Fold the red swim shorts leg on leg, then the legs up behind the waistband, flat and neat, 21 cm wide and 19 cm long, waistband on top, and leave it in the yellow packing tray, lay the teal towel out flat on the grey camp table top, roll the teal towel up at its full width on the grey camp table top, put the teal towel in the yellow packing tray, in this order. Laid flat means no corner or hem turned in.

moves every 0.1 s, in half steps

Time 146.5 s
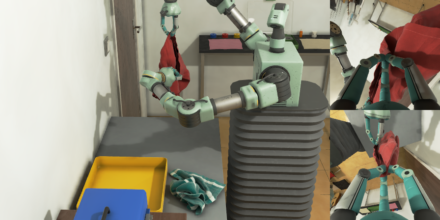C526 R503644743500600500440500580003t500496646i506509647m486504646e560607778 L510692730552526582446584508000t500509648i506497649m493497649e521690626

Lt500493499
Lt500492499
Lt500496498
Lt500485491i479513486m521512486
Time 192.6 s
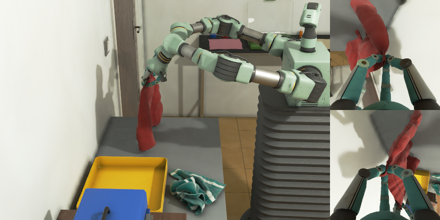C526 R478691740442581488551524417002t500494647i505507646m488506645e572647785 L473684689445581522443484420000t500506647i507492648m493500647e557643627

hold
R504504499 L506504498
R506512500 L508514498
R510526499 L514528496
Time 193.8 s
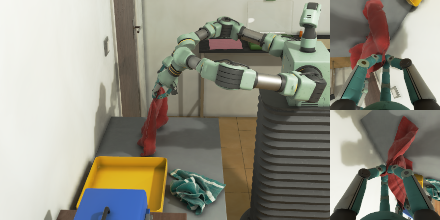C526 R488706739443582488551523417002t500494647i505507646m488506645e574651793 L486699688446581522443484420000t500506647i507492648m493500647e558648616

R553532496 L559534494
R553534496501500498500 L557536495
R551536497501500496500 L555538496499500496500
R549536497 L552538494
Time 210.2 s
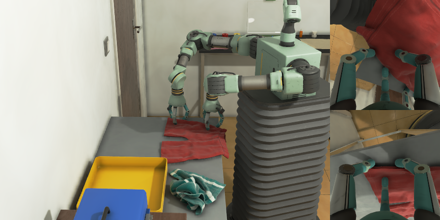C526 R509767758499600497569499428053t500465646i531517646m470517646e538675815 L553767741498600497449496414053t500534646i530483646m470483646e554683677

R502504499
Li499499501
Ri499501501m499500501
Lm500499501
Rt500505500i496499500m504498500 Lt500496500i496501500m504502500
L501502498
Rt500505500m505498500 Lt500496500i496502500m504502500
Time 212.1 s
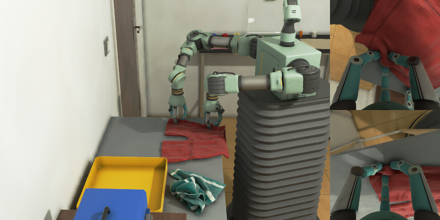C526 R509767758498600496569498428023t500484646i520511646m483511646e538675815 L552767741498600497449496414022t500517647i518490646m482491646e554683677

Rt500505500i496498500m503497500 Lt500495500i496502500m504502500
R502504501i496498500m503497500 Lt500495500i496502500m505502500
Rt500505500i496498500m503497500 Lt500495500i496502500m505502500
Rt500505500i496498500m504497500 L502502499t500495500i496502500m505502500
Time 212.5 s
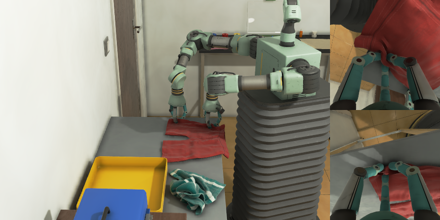C526 R509767758498600496569498428015t500488647i516509646m485509646e538675816 L552767741498600496449496414013t500512647i514492646m487493647e554682678

Rt500505500i496498500m499500500 Lt500495500i496502500m505503500
Rt500506500i496498500 Lt500501500i496502500m505503500
R504504501t500506500i495497500 Lt500501499i495503500m506504499
Rt500506499 Li494503499m507504499
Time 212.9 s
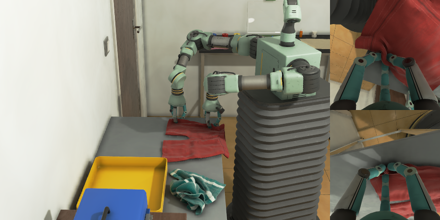C526 R509767759498600496569498428010t500494647i513508647m484510646e538675816 L552767741498600496449496414009t500512647i512493647m489494648e554682678

Rt500506499i495497499 L501502498i494503499m507504498
R502502499i494496499 Li499500499m507504498
Rt500507496i492495496m505495497 Lm507504498
R502504499t500518489i478487486m520487489 Lt500493497i490505495m510506494
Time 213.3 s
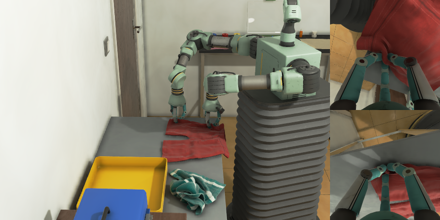C526 R509767759499600497569498428008t500496648i511507648m485510646e538675815 L552767741498600497449496414007t500513647i511494647m493496648e554682678

Rt500528480i467480472m531481477 Lt500482490i477513485m523513483
Rt500530476i464478467m532480473 Lt500473482i466519472m533519469
Rt500530477i465478468m530480474 L503502497t500471480i465520468m535520465
Lt500472481
Rm529480475 Li466520469m534520466
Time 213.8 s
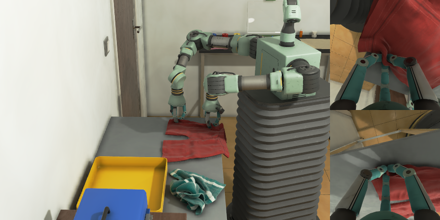C526 R508767758498600496569498428003t500498647i509509646m489509645e538675815 L552767741498600496449496414003t500511646i508495646m494496647e554682677

L503502497
hold
hold
R504504501
L504504499
hold
L504502499
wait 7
L503504497
hold
L503502497
hold
hold
hold
R504496499502500499500 L503496495500498500500
R502488493 L502490491502496499500
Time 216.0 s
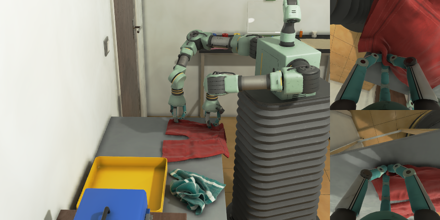C526 R509767758498600496569498428003t500498647i509509646m489509645e538675815 L552767741498600496450496414003t500511646i508495646m494496647e554682677

R502474485504498499500 L502480485502494499500
R502460477504496499500 L501470481504492499500
R500448469504496499500i468477470 L502462477504492499500
R501444466506496498500 L501460473503490497500
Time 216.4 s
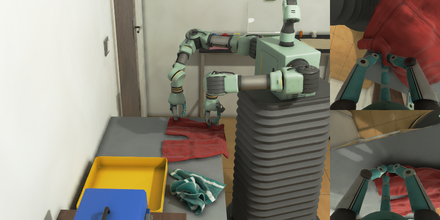C526 R508762755499600498570499429003t500498647i508509646m490509645e537672813 L552763738499600498453498412003t500511646i508495646m494496647e553680673

R500444463 L500460471503490497500
R500444463504496499500 L500462469503488497500
R497446459502494499500 L500464469502488499500
R497446459 L500464469500486500500
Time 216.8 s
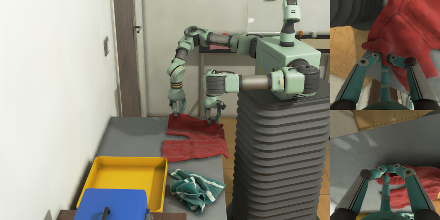C526 R508752749500600500572500431003t500498647i508509646m490509645e534667808 L552757733500600500459500409003t500511646i508495646m494496647e552676666

R498448455500494500500 L500466469500486500500
R500450454 L502466468500486500500
R500450452500494500500 L501468465500488500500
R499452451500494500500 L501468465500488500500
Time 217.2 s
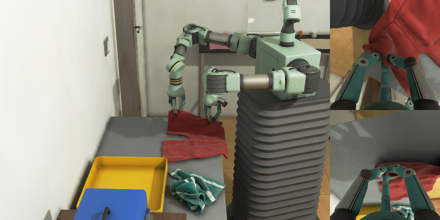C526 R507744741500600500574500433003t500498647i508509646m490509645e532662803 L551751728500600500467500406003t500511646i508495646m494496647e552673660

R497454449500494500500 L501470465500488500500
R497456449500494500500 L501472465500486500500
R497458449500494500500 L500474463500486500500
R498456449500494500500 L500474463500486500500
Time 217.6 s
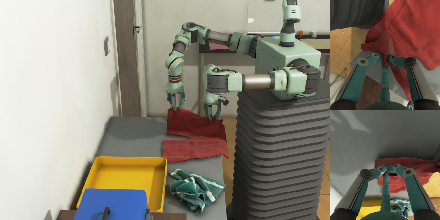C526 R506736732500600500577500436003t500498647i508509646m490509645e529658796 L551746722500600500475500403003t500511646i508495646m494496647e552669653

R500458446500494500500 L500474463500486500500
R498460447500494500500 L500474463500486500500
R497462445500494500500 L500476463499486498500
R497462445500494500500 L500478461499488498500
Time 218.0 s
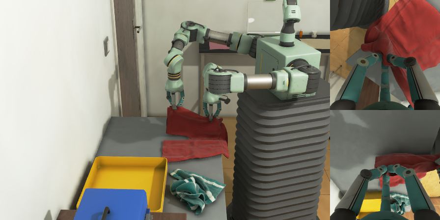C526 R505730723501600501579500439003t500498646i508509646m490509645e527654787 L550742715500600500483500402003t500511646i508495646m494496647e553667647

R497466445501494502500 L502480462500488500500
R499470451501494502500 L501482465500488500500
R499476459 L503484472
R498482471498496501500 L503488481498494501500
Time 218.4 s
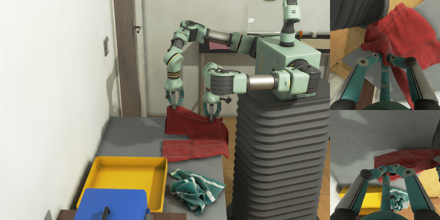C526 R505725714500600501581501441003t500498646i508509646m490510645e526651779 L550739709500600501490501401003t500511646i508495646m494496647e554665641

R500488484 L503492489
hold
R502496499500500500500
R502496499
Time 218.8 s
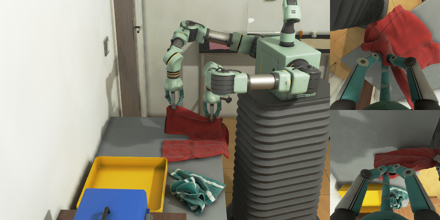C526 R504724712500600500582500442003t500498646i508509646m490510645e526651778 L550738708500600500491500400003t500511646i508495646m493496647e555664640

hold
hold
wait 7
R500500494 L503500495502498499500
R501506487 L502504491502496499500
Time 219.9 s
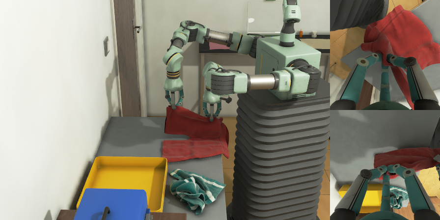C526 R504724712500600500582500442003t500498646i508509646m490510645e526651778 L550739708500600500491500400003t500511646i508495646m493496647e555664640

R500512477500498500500 L500508484500494500500
R500518469500496500500 L500512477500492500500
R498522463501494502500 L499514473500492500500
R497526459 L500516471500490500500
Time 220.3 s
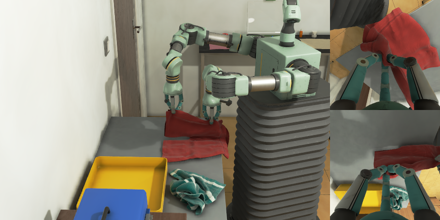C526 R504728707500600501583500444003t500498646i508509646m490510645e525653773 L549741704500600500495500400003t500511646i508495646m494496647e555666636

R499528457501496502500 L498516471500490500500
R499530459500496500500 L500518471500490500500
R499532459500494500500 L499518473500490500500
R500532461498494501500 L499518473500490500500
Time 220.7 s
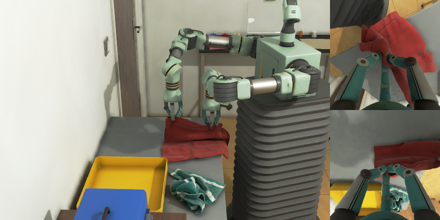C526 R503733700500600501584500446003t500498646i508509646m490510645e524657765 L549744700500600500501500400003t500511646i508495646m494496647e556669632

R500532461 L501518473500490500500
R498532461498496501500 L501520475500490500500
R498534461500494500500 L501520475500490500500
R498534463 L500522475500490500500
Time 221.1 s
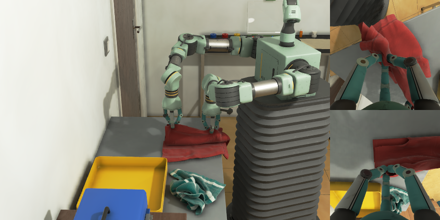C526 R502740692500600500586500449003t500498646i508509646m490510645e524662758 L548748695500600500508500400003t500511646i508495646m494496647e558671628

R498534463501494502500 L500522475500490500500
R498534463 L500522475500490500500
R498534463501494502500 L500520477501490502500
R498534463500494500500 L501520475500490500500
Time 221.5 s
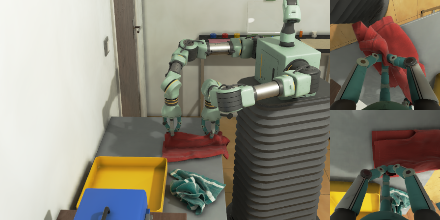C526 R501747686500600501588501452003t500498646i508509646m490510645e524667751 L548753690500600501514501401003t500511646i508495646m494496647e560675624

R499534465498494501500 L501522475500488500500
R499534465498494501500 L501522475500488500500
R499534465 L500522475500488500500
R499536465501496502500 L500522477501490502500
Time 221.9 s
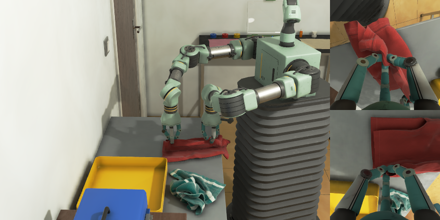C526 R501753679500600500589500454003t500498646i508509646m490510645e525672743 L547757686500600501521501402003t500511646i508495646m494496647e562678620

R499536465501496502500 L500524477507490502500
R499536465500494500500 L502524477513490503500
R498534469498494501500 L502522477518490504500
R498530471 L501520479518492504500
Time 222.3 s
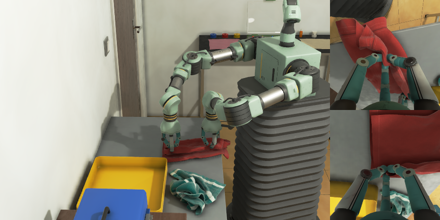C526 R500760673500600500591500458003t500498646i508509646m490510645e528678735 L547761682498600508526508404003t500511646i508495646m493496647e566683613

R501524479501496502500 L502514485514494505500
R500516485 L502510491509494504500
R500508494 L503504495
hold
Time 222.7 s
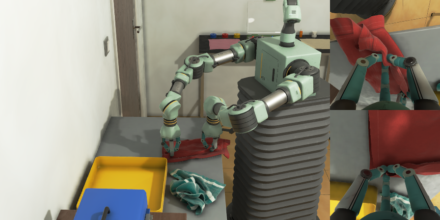C526 R500763670500600501591501459003t500498646i508509646m490510645e530681730 L547763680496599514529514405003t500511646i508495646m493497647e570687608

R501498502498500501500 L502498501
hold
hold
hold
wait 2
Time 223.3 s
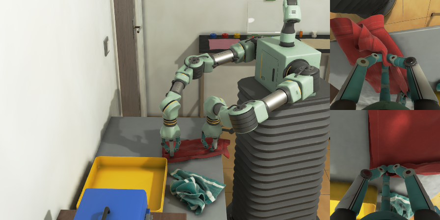C526 R500763670500600500591500459003t500498646i508509646m490510645e530682730 L547764680496599514529514405003t500511646i508495646m493497647e571687607

L502496501504500499500
L502496501510500499500
R503496503502500499500 L502496499518502499500
L501496498525502501500e535518461
